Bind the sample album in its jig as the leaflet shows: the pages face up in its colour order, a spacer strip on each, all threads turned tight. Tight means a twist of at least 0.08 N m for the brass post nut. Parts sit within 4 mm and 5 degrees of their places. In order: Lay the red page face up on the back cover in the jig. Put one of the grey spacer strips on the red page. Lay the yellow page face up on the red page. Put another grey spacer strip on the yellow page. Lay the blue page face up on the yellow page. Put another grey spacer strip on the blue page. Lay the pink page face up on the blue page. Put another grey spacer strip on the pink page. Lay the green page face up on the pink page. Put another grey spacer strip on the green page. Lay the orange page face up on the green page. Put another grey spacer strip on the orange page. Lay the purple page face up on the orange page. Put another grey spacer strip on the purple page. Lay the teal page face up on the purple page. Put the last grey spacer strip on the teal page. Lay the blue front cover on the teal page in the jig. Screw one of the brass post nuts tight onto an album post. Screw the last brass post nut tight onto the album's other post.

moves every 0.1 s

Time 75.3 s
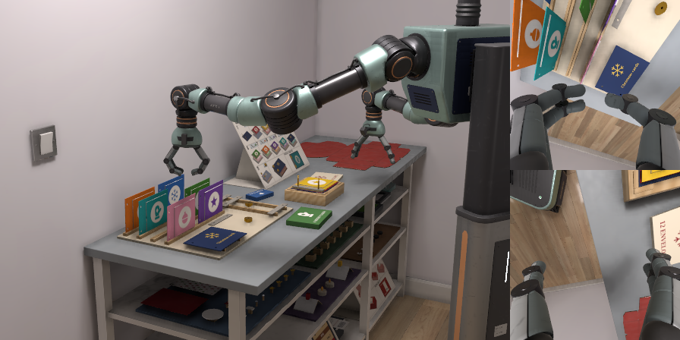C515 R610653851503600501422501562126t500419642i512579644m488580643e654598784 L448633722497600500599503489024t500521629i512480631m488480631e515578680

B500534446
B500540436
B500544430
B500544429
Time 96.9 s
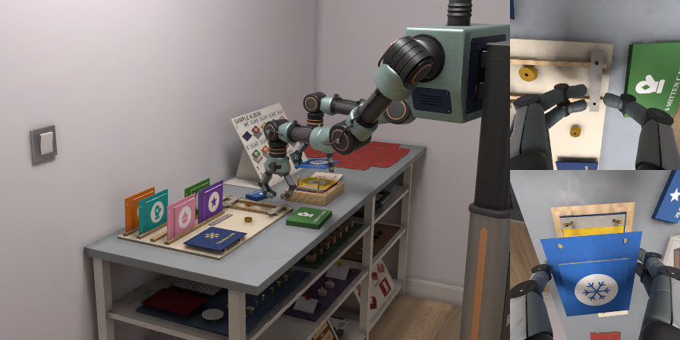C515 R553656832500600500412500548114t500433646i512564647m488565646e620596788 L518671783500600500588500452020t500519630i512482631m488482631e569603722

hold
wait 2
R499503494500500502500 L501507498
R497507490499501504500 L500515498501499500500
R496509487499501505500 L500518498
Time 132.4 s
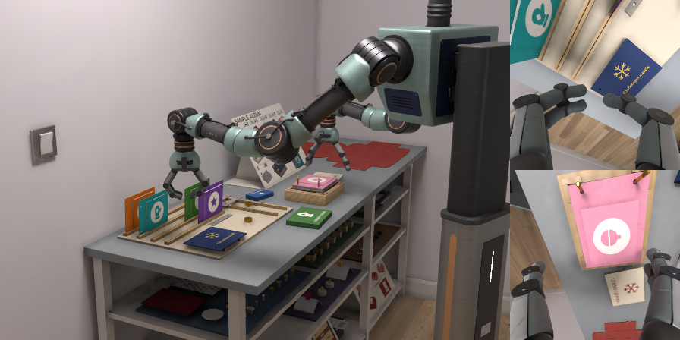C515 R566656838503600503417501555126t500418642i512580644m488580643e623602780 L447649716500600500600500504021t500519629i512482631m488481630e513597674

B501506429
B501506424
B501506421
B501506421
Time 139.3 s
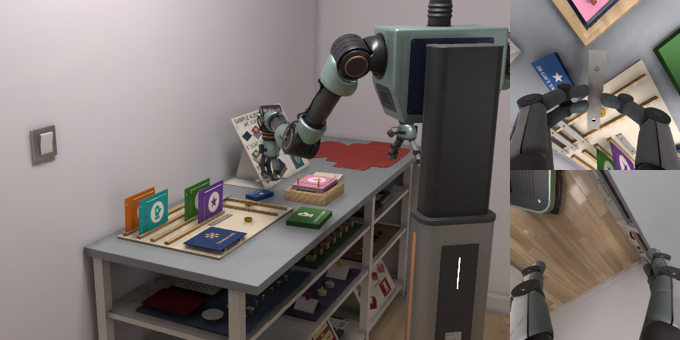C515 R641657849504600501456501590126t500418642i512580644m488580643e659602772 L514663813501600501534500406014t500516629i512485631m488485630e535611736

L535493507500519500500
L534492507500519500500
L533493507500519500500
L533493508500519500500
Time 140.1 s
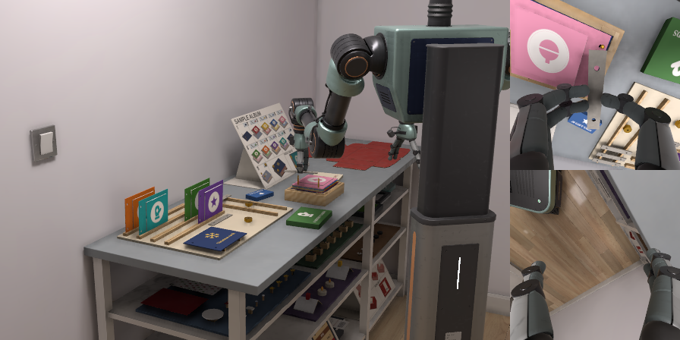C515 R641657849504600501456501590126t500418642i512580644m488580643e659602772 L540659820501600500482500402014t500516629i512485631m488485630e555613742

L532493507500518500500
L529494506500516500500
L523495504500513500500
L516496503500509500500
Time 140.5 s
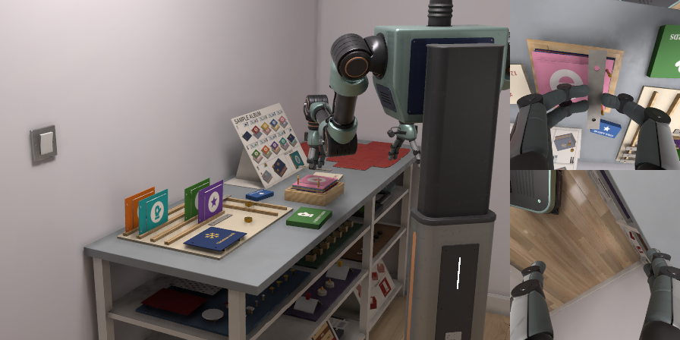C515 R641657849504600501456501590126t500418642i512580644m488580643e659602772 L553656822500600500458500409014t500516629i512485631m488485630e565612745

L508498501500505500500
hold
L500499499
hold
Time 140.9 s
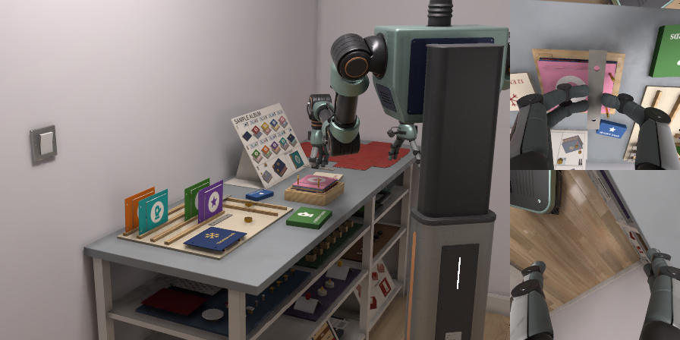C515 R641657849504600501456501590126t500418642i512580644m488580643e659602772 L556656823500600500452500412014t500516629i512485631m488485630e566612745

Lt500497499m500504498
hold
hold
hold
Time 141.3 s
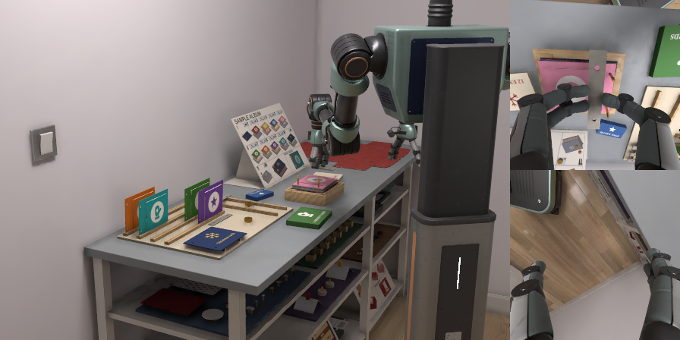C515 R641657849504600501456501590126t500418642i512580644m488580643e659602772 L556656823500600500453500412014t500517630i512485630m488485630e566612746

hold
L499500499
hold
hold
Lt500495498i500502500
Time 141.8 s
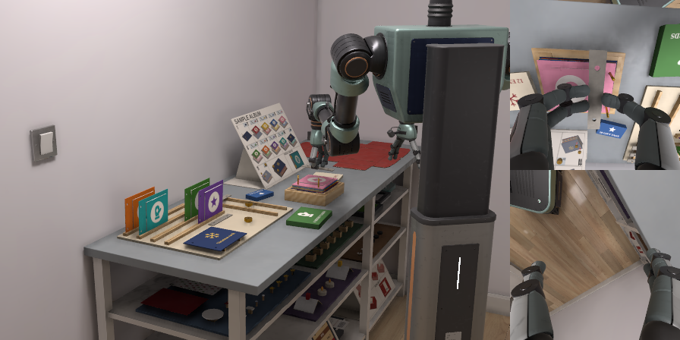C515 R641657849504600501456501590126t500418642i512580644m488580643e659602772 L556656823500600500453500412014t500517630i512485630m488485630e566612746

hold
L499499498
L491502495
L483505492499500500500
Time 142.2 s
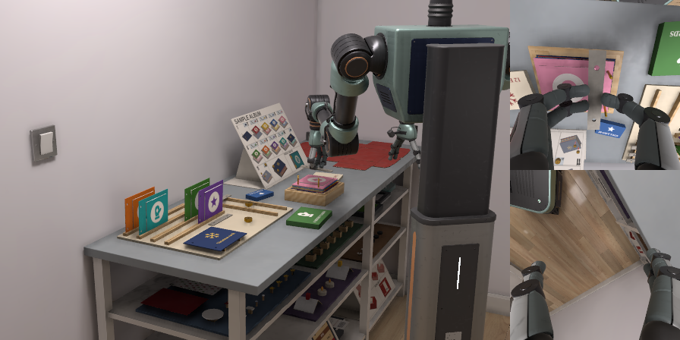C515 R641657850504600501456501590126t500418642i512580644m488580643e659602772 L553657822500600500453500412014t500516630i512485631m488485630e565612745

L479506491498500500500
L482506492498500500500
L489508494
L497509497
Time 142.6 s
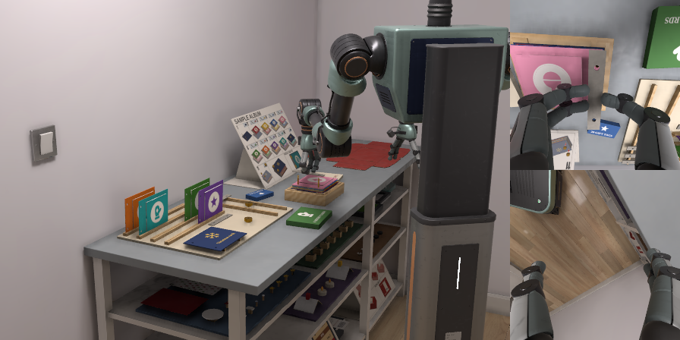C515 R641656849504600501456501590126t500418642i512580644m488580643e659602772 L547660820500600497453498412014t500516630i512485631m488485630e559613743

L501510498
L501509499
L501506499
L500502499
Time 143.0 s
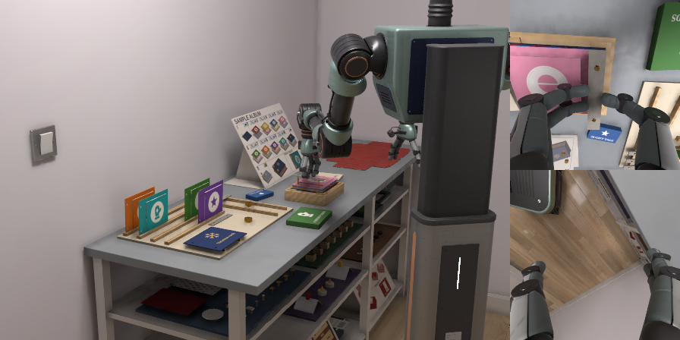C515 R641657849504600501456501590126t500418642i512580644m488580643e659602772 L547664820500600497453498412014t500516630i512485631m488485630e559614743

hold
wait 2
L501500499
L500506499
L500513499
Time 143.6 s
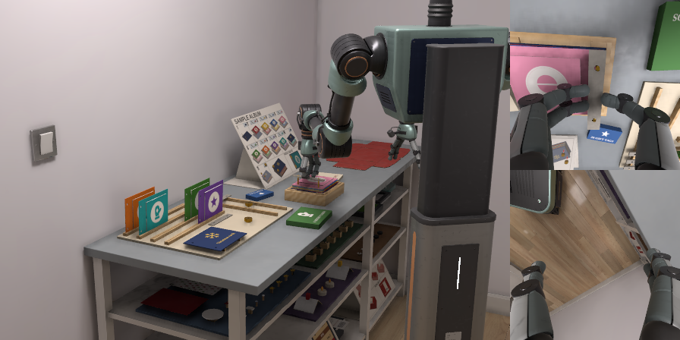C515 R641656849504600501456501590126t500418642i512580644m488580643e659602772 L547665820500600497453498412014t500516630i512485631m488485630e559614743

L500516499
L501514499
L501508499i500504498m500501500
Lm500501501
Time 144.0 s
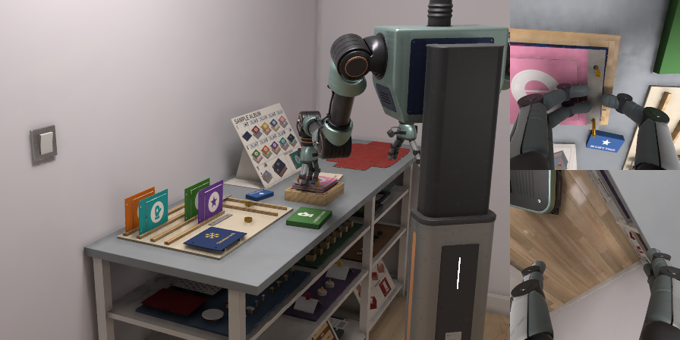C515 R641656849504600501456501590126t500418642i512580644m488580643e659602772 L547670820500600497453497412012t500515630i512484632m488488628e559614742

hold
hold
Lt500498499i500502499
Lt500500499i500501500
L501498499t500502500i500498500m500498500
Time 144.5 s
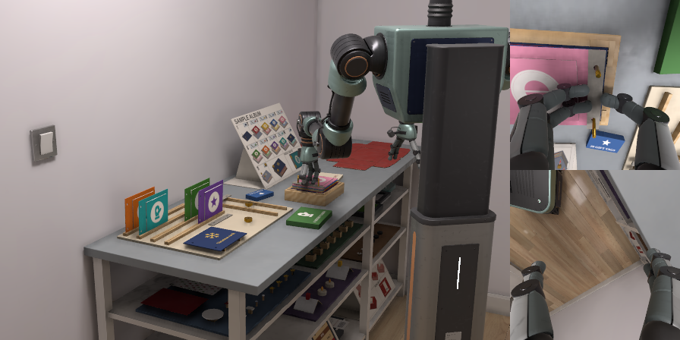C515 R641656849504600501456501590126t500418642i512580644m488580643e659602772 L547671820500600497453498412011t500515630i512485632m488489629e559614742

L501495499t500503500i500497500m500496500
L500488499t500504500i500495500m500495500
L499479499t500504500m500494501
L496469499500497500500i500498499m500495501
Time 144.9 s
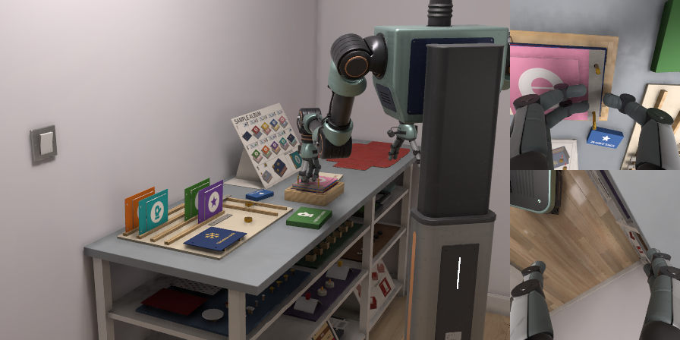C515 R641657850504600501456501590126t500418642i512580644m488580643e659602772 L547666820500600497453498412020t500519630i512481632m488484629e559614742

L491464500500494500500m500496501
L483473500500488500500
L475486500500483500500
L471494500501481500500
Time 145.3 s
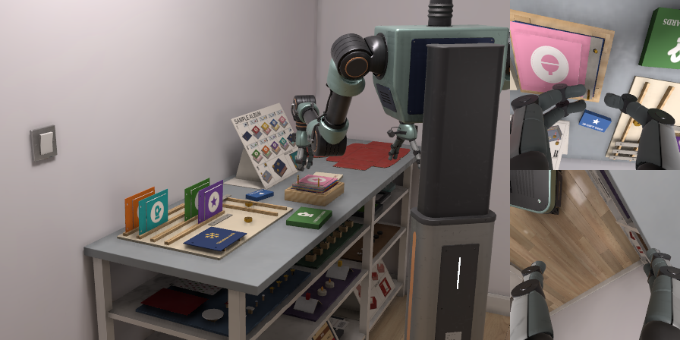C515 R641657849504600501456501590126t500418642i512580644m488580643e659602772 L542656820500600498464498407023t500521630i512480631m488481630e554612744

L470495501501480500500
L471495500501480500500
L471494500501480500500
L471494500501480501500
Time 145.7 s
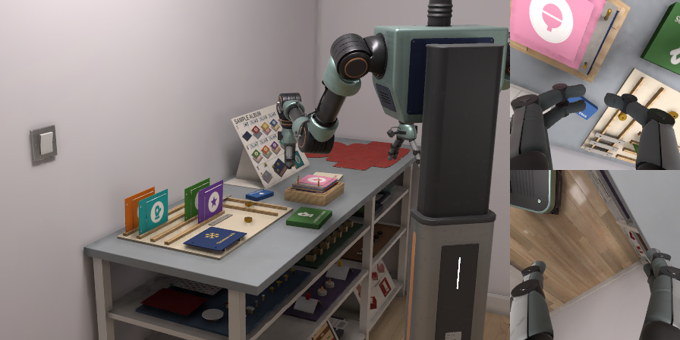C515 R641656849504600501456501590126t500418642i512580644m488580643e659602772 L530654821501600499491499400023t500521630i512480631m488481630e544610744

L472494500501481501500
L472494501501481501500
L472494500501480500500
L471494500501480500500
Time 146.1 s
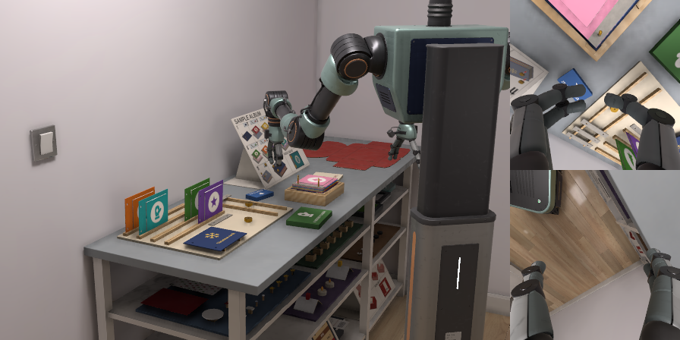C515 R641656849504600501456501590126t500418642i512580644m488580643e659602772 L518653821500600500519500402023t500521630i512480631m488481630e537606745

L471494500501480500500
L472495500501481501500
L472495500501481501500
L474494501501482501500
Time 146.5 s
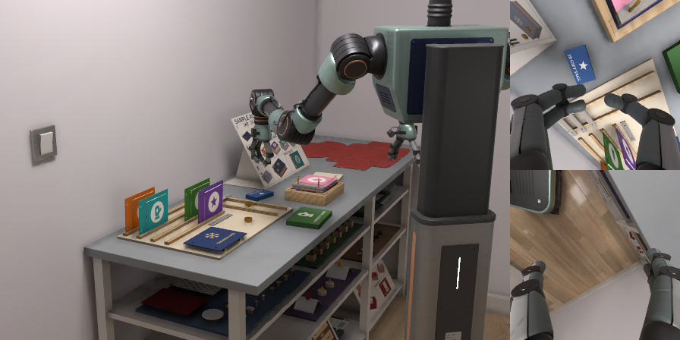C515 R641656849504600501456501590126t500418642i512580644m488580643e659602772 L503651822499600501550501413023t500521630i512480631m488481630e529602746

L476494500501483500500
L481495500501486501500
L486496499501490501500
L494497499
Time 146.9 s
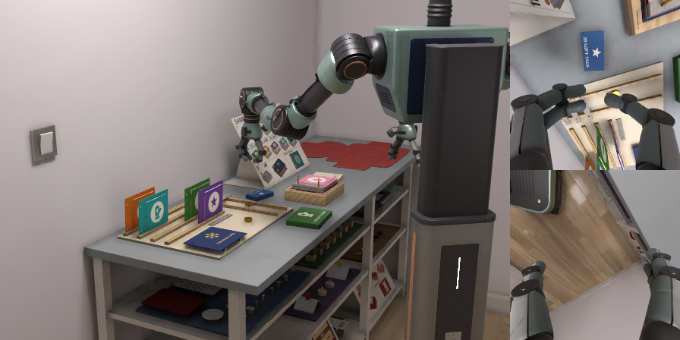C515 R641656849504600501456501590126t500418642i512580644m488580643e659602772 L496649823499600502565502424023t500521630i512480631m488481630e525598747

L498498499500498500500
hold
hold
hold
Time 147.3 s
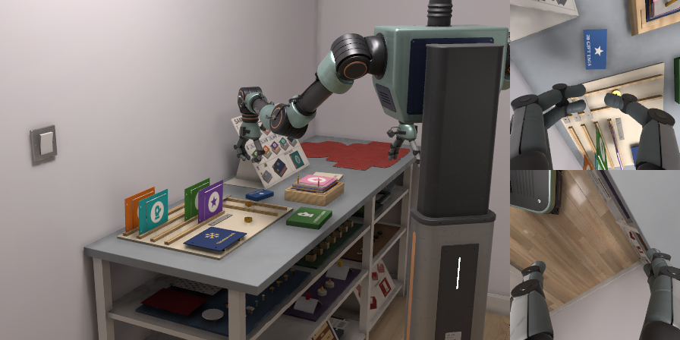C515 R641657849504600501456501590126t500418642i512580644m488580643e659602772 L494649823499600502568502426023t500521630i512480631m488481630e525598748

hold
L502498499
L503498499
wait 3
B500500504
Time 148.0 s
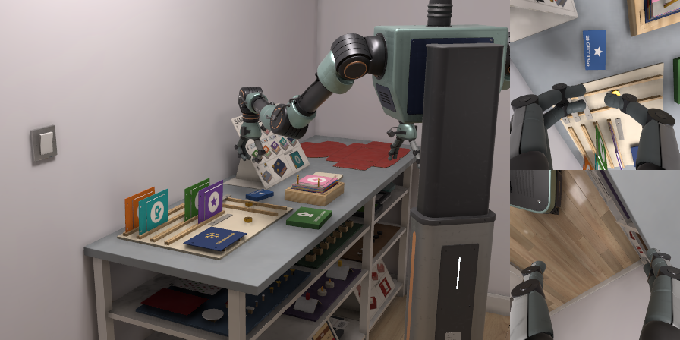C515 R641656849504600501456501590126t500418642i512580644m488580643e659602772 L495649823498600502568502426023t500521630i512480631m488481630e525598748

B500499516
B501499534
L500499498 B502498551
B502498562
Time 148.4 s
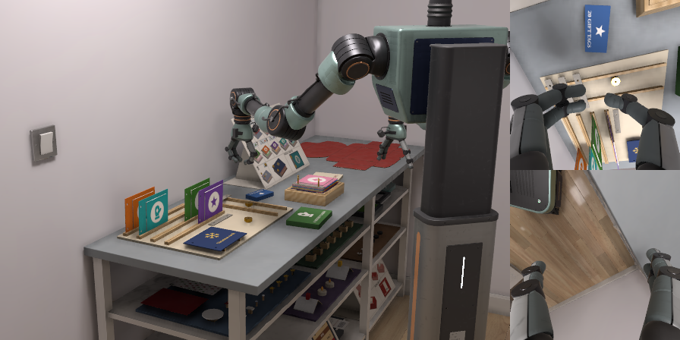C515 R628657851503600501448501585126t500418642i512580644m488580643e653602775 L485649811498600502574503433023t500521630i512480631m488481630e521598739

B502497566
B502497568
B502497561
B501498550
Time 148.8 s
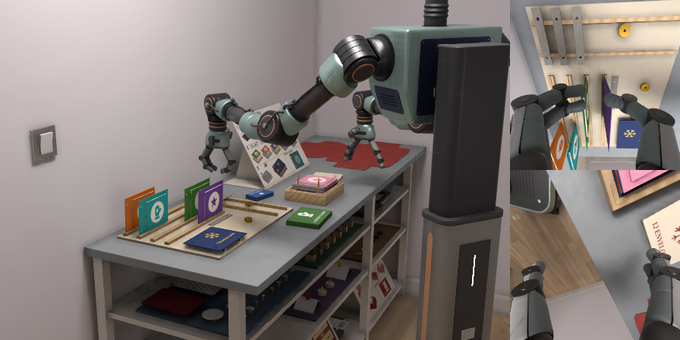C515 R599656849504600502433501574126t500418642i512580644m488580643e638602779 L465649783498600501585502448023t500521630i512480631m488481630e516598720

B501499534
B500500517
hold
hold
